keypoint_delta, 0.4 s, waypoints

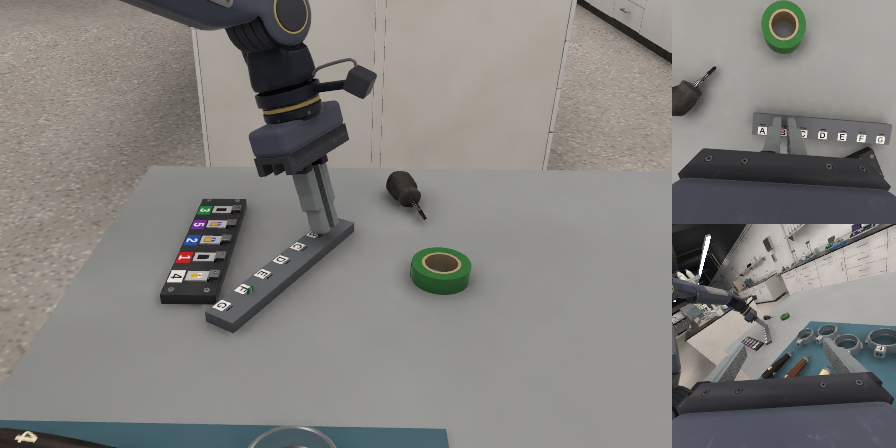R -226 192 125, 64 19 74, 66 36 -66, 110. L -14 349 625, 25 96 -16, -53 0 -85, 8. Camera 383, 0 49 87, 100 0 0

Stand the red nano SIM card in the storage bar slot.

R499500500501500500501500500 L490480480502500504498500496
